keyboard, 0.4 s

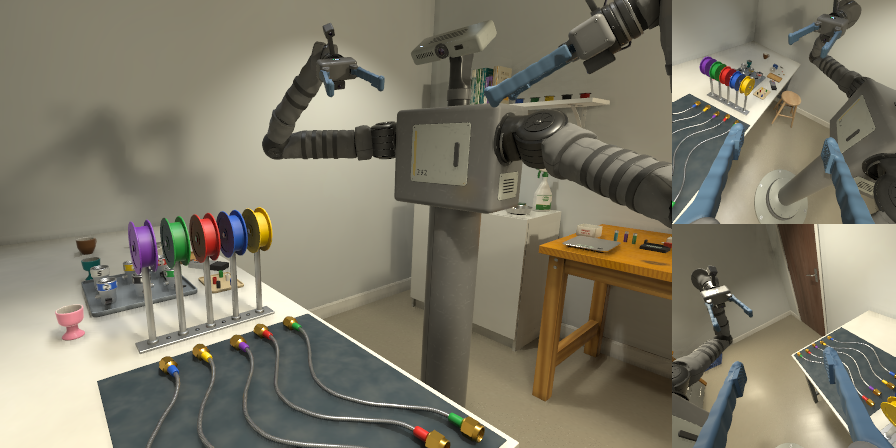R 45 -129 924, 31 40 -86, -95 14 -28, 108. L 296 -86 696, -65 48 59, 59 -17 79, 108. Camera 407, 0 21 98, 100 0 0

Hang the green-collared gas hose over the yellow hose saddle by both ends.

R> a16 f51 s25 i12 q2 j11 x21 L> a18 f45 s30 k12 l8 x21
